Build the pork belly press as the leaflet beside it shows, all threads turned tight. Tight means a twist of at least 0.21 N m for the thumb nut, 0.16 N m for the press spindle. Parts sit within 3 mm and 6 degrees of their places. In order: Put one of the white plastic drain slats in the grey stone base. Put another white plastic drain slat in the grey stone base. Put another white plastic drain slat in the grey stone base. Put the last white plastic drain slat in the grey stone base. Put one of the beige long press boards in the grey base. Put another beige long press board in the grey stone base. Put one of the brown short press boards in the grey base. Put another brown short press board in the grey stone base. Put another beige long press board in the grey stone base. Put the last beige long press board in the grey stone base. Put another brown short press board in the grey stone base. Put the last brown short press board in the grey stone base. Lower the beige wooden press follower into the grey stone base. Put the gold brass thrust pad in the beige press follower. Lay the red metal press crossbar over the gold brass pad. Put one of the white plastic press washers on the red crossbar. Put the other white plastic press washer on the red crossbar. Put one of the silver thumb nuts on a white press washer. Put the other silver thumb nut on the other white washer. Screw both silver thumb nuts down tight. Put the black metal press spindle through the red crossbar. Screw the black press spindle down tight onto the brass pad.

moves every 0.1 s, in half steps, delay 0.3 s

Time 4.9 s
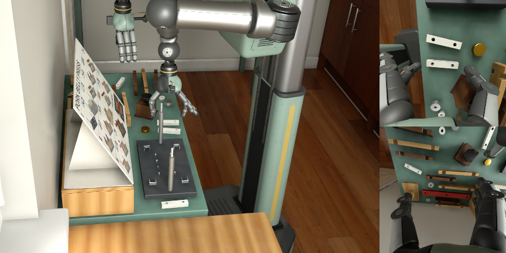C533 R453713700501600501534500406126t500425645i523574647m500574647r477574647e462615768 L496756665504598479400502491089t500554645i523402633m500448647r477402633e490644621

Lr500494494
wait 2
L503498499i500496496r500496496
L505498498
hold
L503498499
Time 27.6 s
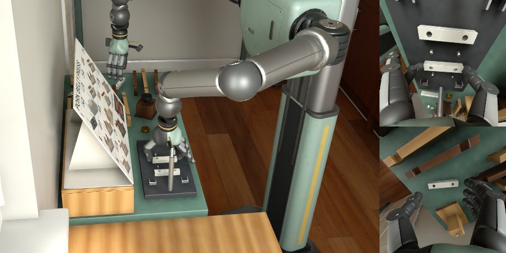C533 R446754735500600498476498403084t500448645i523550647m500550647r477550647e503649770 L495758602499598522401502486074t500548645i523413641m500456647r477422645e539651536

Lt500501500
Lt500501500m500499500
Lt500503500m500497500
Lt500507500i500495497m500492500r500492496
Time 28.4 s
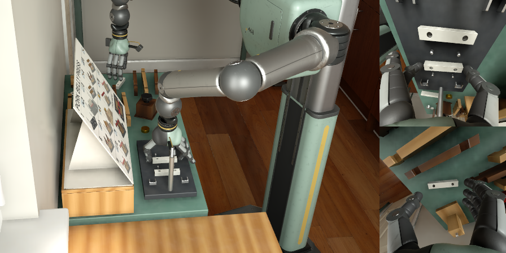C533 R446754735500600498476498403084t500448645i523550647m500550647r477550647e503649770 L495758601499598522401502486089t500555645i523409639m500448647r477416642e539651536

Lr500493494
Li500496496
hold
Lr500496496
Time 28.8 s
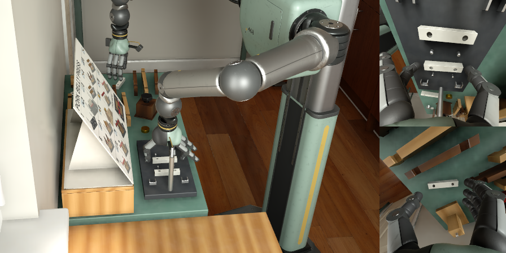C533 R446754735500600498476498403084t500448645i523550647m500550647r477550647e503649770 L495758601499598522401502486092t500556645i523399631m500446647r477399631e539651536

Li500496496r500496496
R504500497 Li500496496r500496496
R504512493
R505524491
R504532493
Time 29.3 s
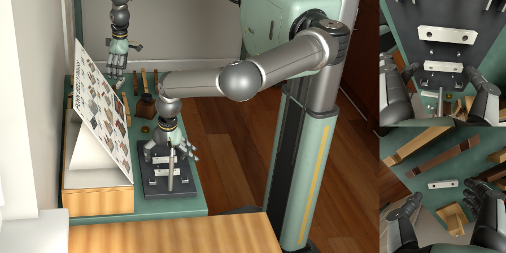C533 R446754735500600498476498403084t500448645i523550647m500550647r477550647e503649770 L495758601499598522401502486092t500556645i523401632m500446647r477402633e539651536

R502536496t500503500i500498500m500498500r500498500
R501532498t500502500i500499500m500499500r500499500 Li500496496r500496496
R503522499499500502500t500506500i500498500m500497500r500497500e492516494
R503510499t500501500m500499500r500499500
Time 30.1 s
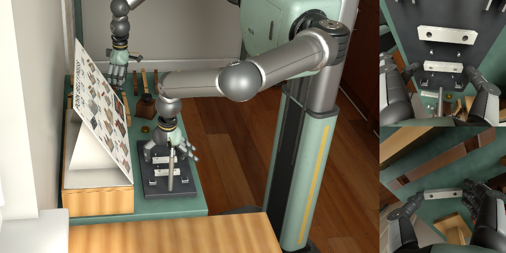C533 R446765734500600498476498403079t500451645i523549647m500548647r477548647e500652768 L495758601499598522401502486092t500556645i523402633m500446647r477402634e539652536

hold
Rt500508500i500496500m500491500r500496500
Rt500506500i500497500 Lr500496497
R503494499t500503500i500499500m500491500r500500499 L503496499i500496496
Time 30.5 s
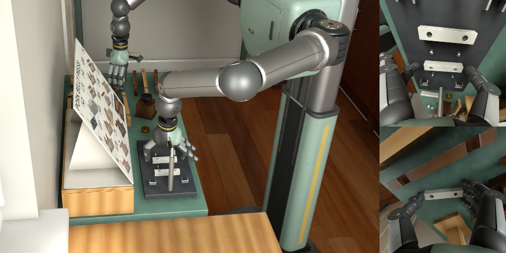C533 R446765734499600498476498403076t500455645i523543647m500549647r477542647e500652768 L495758601499598522401502486092t500556645i523402633m500446647r477403634e539652536

R503480499t500502500i500501500m500492500r500501500 L503482499
R505462496t500501500i500502500m500493500r500502500 L504462497r500496496
R514448483500498500500t500501500 L508440493
R525442466500494500500i500502500r500502500 L516426483497500501500i500496496r500496497
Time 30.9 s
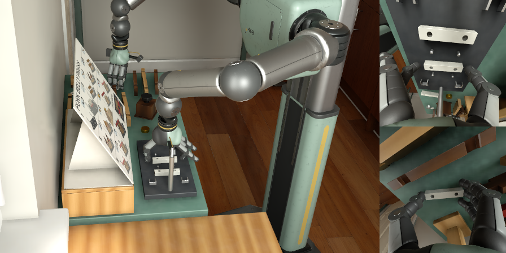C533 R446763734499600498476498403076t500455645i523540647m500549647r477540646e501651768 L495757601499598522401502486092t500556645i523402633m500446647r477401632e539651536

R538448441502484501500t500501500 L529426470493500501500r500497498
R549454422503472499500m500495500 L542432456489500499500r500496497e530444478
R556458412501462498500 L549432447488500498500r500499499e537440477
R557458410500458500500 L553432440483500498500i500496496
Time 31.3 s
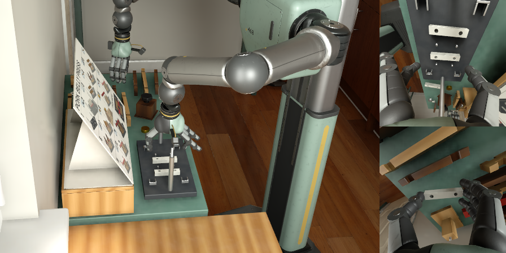C533 R451752726499600498482498402077t500453645i523542647m500548646r477542646e504650770 L498742598498598519401501486092t500556645i523402634m500446647r477399630e544642531

R556460412500458500500e469482472 L555434436480500499500
R555460411501458498500e458476464 L556432435483500498500
R554460409501458498500e450474453 L556434430488500498500e562444477
R553462406501458498500 L554440429490500497500i500496497e571444477
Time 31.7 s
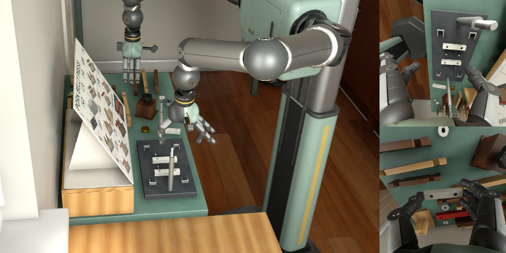C533 R462743707499600498512498401077t500453645i523542647m500547646r477542646e500647767 L509728585499600507401500486092t500556645i523403634m500446647r477398629e553629526

R551460405500456500500i500501500 L548446435e574460476
R547462405500456500500e444456422 L542456443498500499500e571480474
R543462403501458498500e445444409 L530468457i500496496
R540464401501458498500e451436401 L520482472
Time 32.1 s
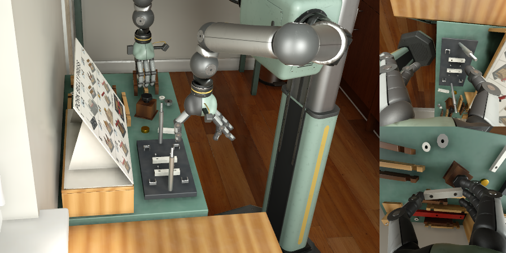C533 R474735687500600499543499410077t500453645i523542647m500547646r477542646e489642755 L520715570500600500401500486092t500556645i523402633m500446647r477398629e569618520

R537466402500458500500e460444397 L510502485i500496497
R534466403500458500500e467456396 L505514496i500497498
R531466401499458497500e475466394 L502512501i500496497
R530466398499458497500e483470393 Li500499499
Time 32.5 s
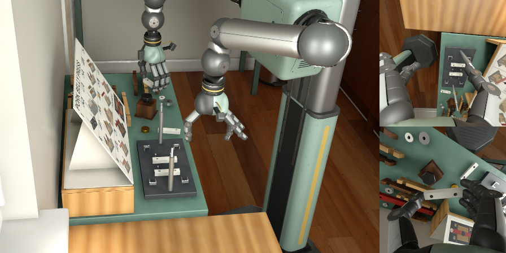C533 R482727666501600500570500429077t500453645i523543647m500547646r477542646e478629734 L524711562500600500401500486092t500556645i523400632m500446647r477398629e578617517

R526468396498458499500e490472392
R524468397498458499500
R519468397498458499500
R517472396500458500500
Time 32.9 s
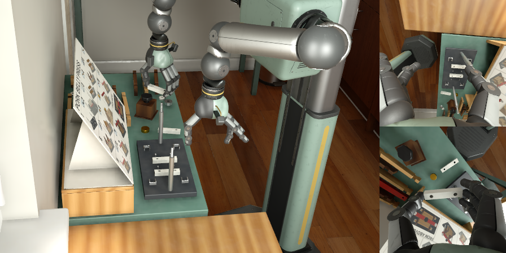C533 R488720643502600501589499455077t500453645i523543647m500547646r477542646e474621710 L524713562500600500401500486092t500556645i523398629m500446647r477398629e577618517

R515474397500458500500
R513474396498458499500e526480401
R512482397498460499500e531484403
R511496399498462499500e534498403
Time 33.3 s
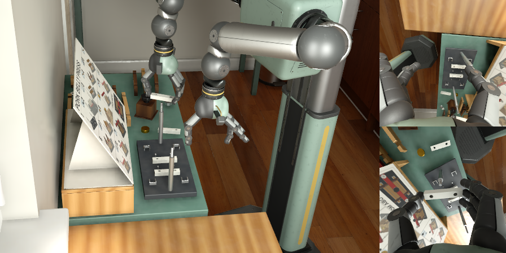C533 R492714619502600502599498486077t500453645i523543647m500547646r477542646e476617687 L524713562500600500401500486092t500556645i523398629m500446647r477398629e577618517

R511524413498474499500
R507552431498486499500
R504578459
R501598482
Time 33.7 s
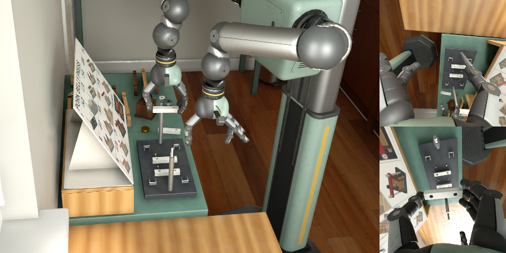C533 R494714597503600502599497512077t500453645i523543647m500547646r477542646e483616666 L525713562500600500401500486092t500556645i523398629m500446647r477398629e577618517

R500608496
R500606500
R501594503499500502500
R502580505
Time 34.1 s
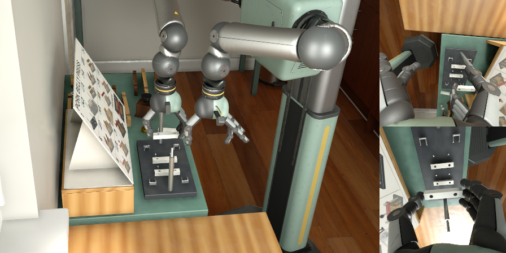C533 R494735591504600502599496515077t500453645i523543647m500547646r477542646e484630656 L524713562500600500401500486092t500556645i523398629m500446647r477398629e577618517

R503558504
R501538503
R501516503
hold
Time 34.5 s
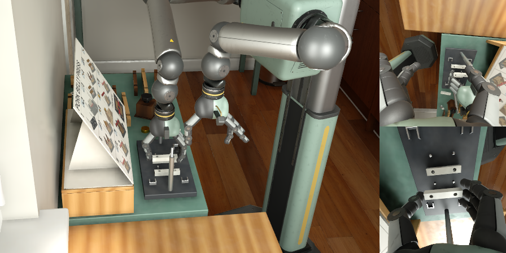C533 R495753591503600502599497515077t500453645i523543647m500547646r477542646e484642653 L524713562500600500401500486092t500556645i523398629m500446647r477398629e577618517

hold
hold
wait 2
R500498504
R499498506 L499498506
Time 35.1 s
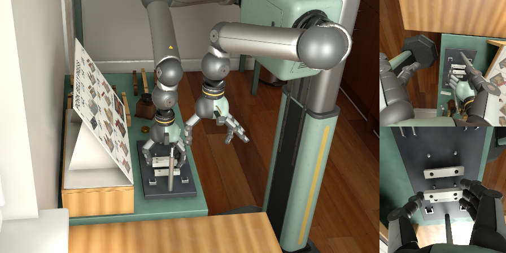C533 R495755591503600502599497515077t500453645i523543647m500547646r477542646e484643653 L524713562500600500401500486092t500556645i523398629m500446647r477398629e577618517

R499498506
hold
hold
hold
hold
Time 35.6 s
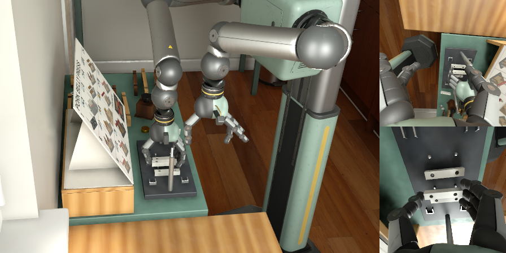C533 R494755591503600502599497515077t500453645i523543647m500547646r477542646e483643653 L524713563500600500401500486092t500556645i523398629m500446647r477398629e577618517

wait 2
R503500504
R505500507
R507502508498500499500
R505502507
R505500507
R503500506
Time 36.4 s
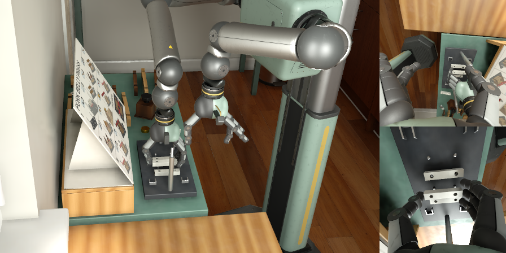C533 R495756592503600501599497515077t500453645i523543647m500547646r477542646e483644654 L524713563500600500401500486092t500556645i523398629m500446647r477398629e577618517

hold
R503500504
R504502505
R503504504497500501500
R501506503
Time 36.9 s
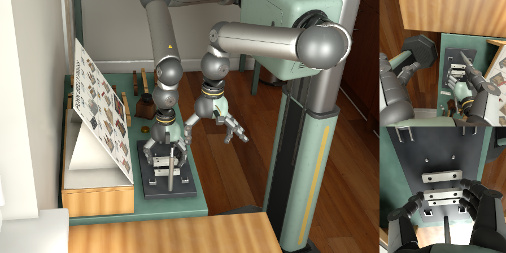C533 R495756593503600501599497515077t500453645i523543647m500547646r477542646e482644655 L524713563500600500401500486092t500556645i523398629m500446647r477398629e577618517

R501508503
R501508503
R501508503
R501498503
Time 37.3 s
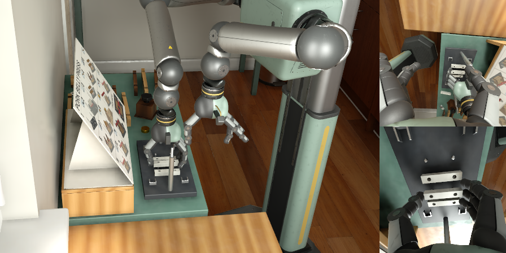C533 R496757593503600500599497515077t500453645i523543647m500547646r477542646e482645655 L524713563500600500401500486092t500556645i523398629m500446647r477398629e577618517

hold
hold
hold
hold
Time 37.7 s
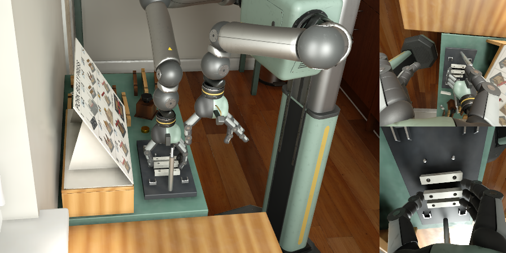C533 R496758593504600500599497515077t500453645i523544646m500547646r477543646e482645655 L524713563500600500401500486092t500556645i523398629m500446647r477398629e577618517

hold
hold
R501502503500498500500
R501508503
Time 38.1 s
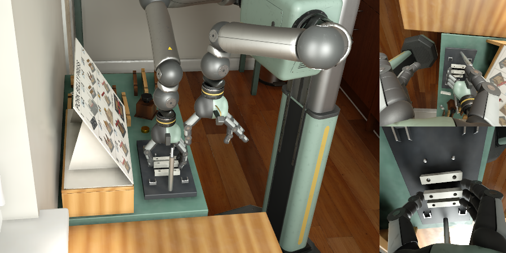C533 R496758593503600500599497515077t500453645i523544646m500547646r477543646e482645655 L524713563500600500401500486092t500556645i523398629m500446647r477398629e577618517

R501510503
R501512503
hold
hold
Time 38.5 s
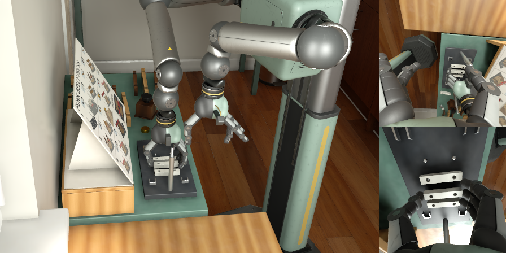C533 R496759593504600500599496516077t500452645i523544646m500547646r477544646e482646655 L524713563500600500401500486092t500556645i523398629m500446647r477398629e577618517

hold
Rt500501500i500499500m500498500r500499500
Rt500501500i500499500m500499500r500499500
Rt500499500i500501500m500501500r500501500
hold
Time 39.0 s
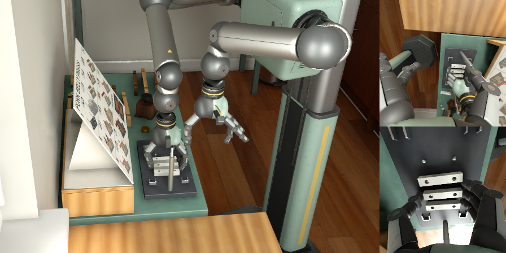C533 R496760593503600500599497516079t500451645i523546646m500548646r477546646e482647655 L524713563500600500401500486092t500556645i523398629m500446647r477398629e577618517

Rt500499500i500502500m500501500r500502500
Rt500498500i500502500m500502500
Rt500494500i500505500m500505500r500505500
Rt500493500i500506500r500506500
Rt500493500m500503500
Rt500495500i500502500
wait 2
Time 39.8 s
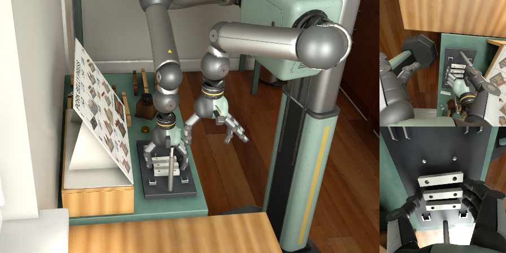C533 R496760593503600500599497516089t500446645i523551647m500552646r477551646e482647655 L524713563500600500401500486092t500556645i523398629m500446647r477398629e577618517

Rt500498499
Rt500499499
Rt500500499
Rt500503500
hold
R501490503 L501492503
R501474503 L503476504
R499452506 L502472513e503470511
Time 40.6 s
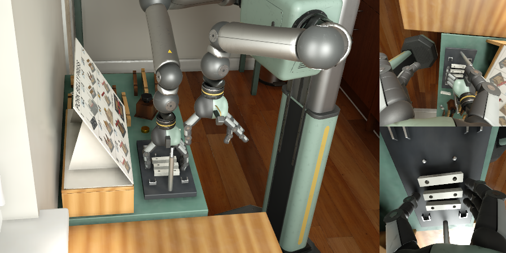C533 R496760593503600500599497516090t500444644i523552647m500552646r477552646e482647655 L524713563500600500401500486092t500556645i523398629m500446647r477398629e577618517

R500428513 L505486525e491468518
R497416530 L506502544t500499500m500501500e472484519
R494416554 L507518567t500494501i500502501m500508501r500502501e452496522
R490424574 L506530585502502501500t500499500i500500499m500501500r500500499e437502528
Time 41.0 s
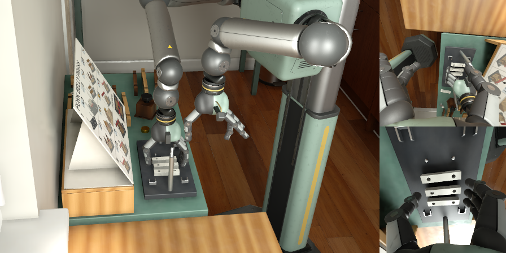C533 R495753593503600500599497516089t500446645i523552647m500552646r477552646e481640658 L524709564499600500401499486092t500556645i523398629m500446647r477398629e577613519

R485440592502500501500 L503534597504504500500t500494500i500501501m500508500r500501501
R483456600 L500536602507506499500t500501500i500498499m500497500r500498499
R483462604 L497540603510508498500m500497500
R481464603500500500500e491466602 L491540602510508498500
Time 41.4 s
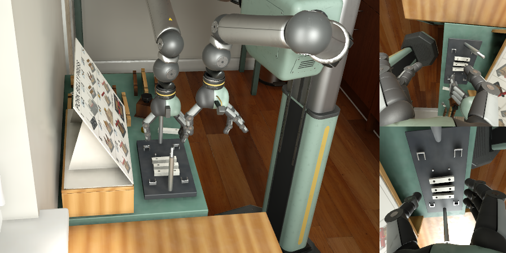C533 R493735606503600500599497516089t500446645i523552647m500552646r477552646e476628673 L526714579500600500401500487086t500554645i523399630m500449647r477399630e564613525

R479464602 L485542601509508500500
R477464601502500501500 L478542600511510501500e427536556
R475466602502500501500 L473542597511510501500e434536560
R473466601 L468542594511508501500e439540563
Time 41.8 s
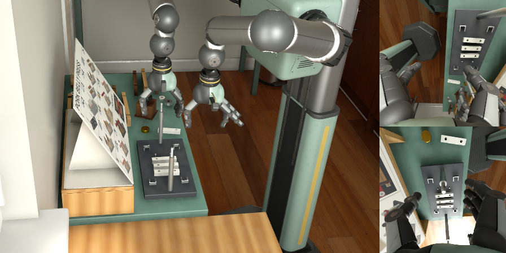C533 R489727628502600500599498515089t500446645i523552647m500552646r477552646e474621697 L524723601501600507400502492088t500554645i523397629m500447647r477397629e545619537

R471468600501500503500 L462544591511508501500
R469470599 L458542586511508501500
R466470597 L453542584511508501500
R466470593502500501500e538506593 L449542582508508502500
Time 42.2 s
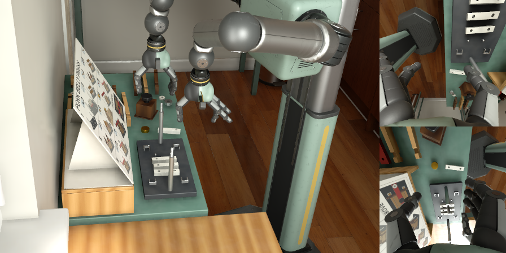C533 R483720651501600500599499515089t500446645i523552647m500552646r477552646e477618722 L517733623502599514400502499089t500554645i523397629m500447647r477397629e531628551

R468474585e538506577 L445540577
R471480571 L449538566
R480486550 L459536551
R489496528 L474534531
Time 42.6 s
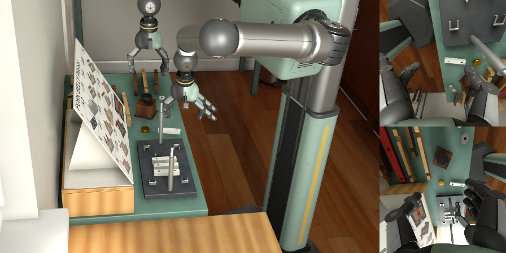C533 R475714672501600500599500516089t500446645i523552647m500552646r477552646e486620744 L506742642503598520400502505089t500554645i523397629m500447647r477397629e522638566

R496510512 L489532512
R500514500 L498524499
R504508497 L502510496
L503500499
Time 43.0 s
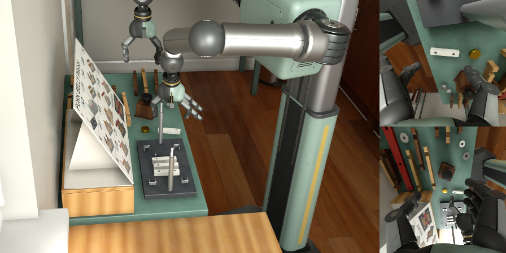C533 R470712682501600500599500516089t500446645i523552647m500552646r477552646e489623750 L498750652503598520400502505089t500554645i523397629m500447647r477397629e519644576

hold
R502498501
hold
hold
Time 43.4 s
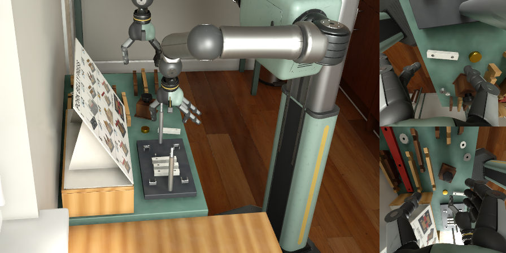C533 R471714682500600500599499516089t500446645i523552647m500552646r477552646e489623750 L498753652503598520400502505089t500554645i523397629m500447647r477397629e519645576

hold
hold
R505498496 L505498496
hold
R505498496
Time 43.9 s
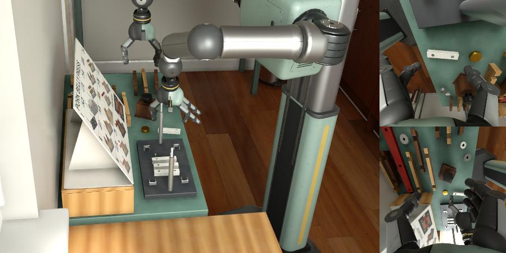C533 R470714682500600500599500515089t500446645i523552647m500552646r477552646e489623750 L498753652503598520400502505089t500554645i523397629m500447647r477397629e519645576

hold
hold
L504512500
L505528498
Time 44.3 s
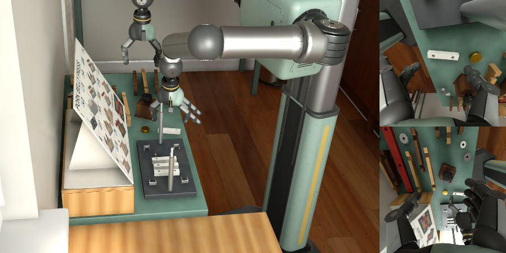C533 R471714682500600500599500516089t500446645i523552647m500552646r477552646e489623749 L498753652503598520400502505089t500554645i523397629m500447647r477397629e519645576

L504536497501500498500e495520509
L503536499t500497500
L503530499t500494500m500504500
L503522499m500507500
